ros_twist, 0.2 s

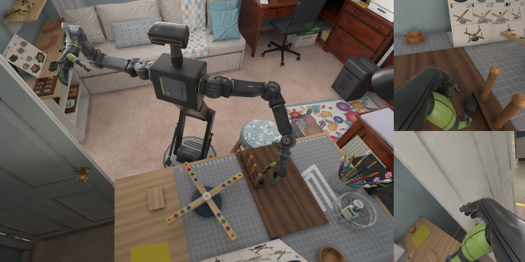R 370 -335 1387, 41 77 -49, 84 -52 -13, 96, tips 15 -12 123, 21 106 124, 4 106 125, -13 107 122, -28 104 102. L 288 628 925, 36 -48 -80, -80 -60 -1, 27, tips 15 -17 124, 15 -76 125, 6 -44 74, -10 -40 66, -21 -39 60. Base. Camera 854 493 1970, -54 -26 -80, -39 92 -3

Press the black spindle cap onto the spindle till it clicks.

right_twist: {linear: {x: 0.000, y: 0.000, z: 0.000}, angular: {x: 0.00, y: 0.00, z: 0.00}}
right_gripper: {position: 0.096}
right_thumb: {thumb_x: 0.000, thumb_y: 0.000, thumb_z: 0.000}
right_index: {index_x: 0.000, index_y: 0.000, index_z: 0.000}
right_middle: {middle_x: 0.000, middle_y: 0.000, middle_z: 0.000}
right_ring: {ring_x: 0.000, ring_y: 0.000, ring_z: 0.000}
right_little: {little_x: 0.000, little_y: 0.000, little_z: 0.000}
left_twist: {linear: {x: 0.032, y: -0.047, z: -0.067}, angular: {x: 0.00, y: 0.00, z: 0.00}}
left_gripper: {position: 0.028}
left_thumb: {thumb_x: 0.000, thumb_y: 0.000, thumb_z: 0.000}
left_index: {index_x: 0.000, index_y: 0.000, index_z: 0.000}
left_middle: {middle_x: 0.000, middle_y: 0.000, middle_z: 0.000}
left_ring: {ring_x: 0.000, ring_y: 0.000, ring_z: 0.000}
left_little: {little_x: 0.000, little_y: 0.000, little_z: 0.000}
cmd_vel: {linear: {x: 0.000, y: 0.000}, angular: {z: 0.00}}
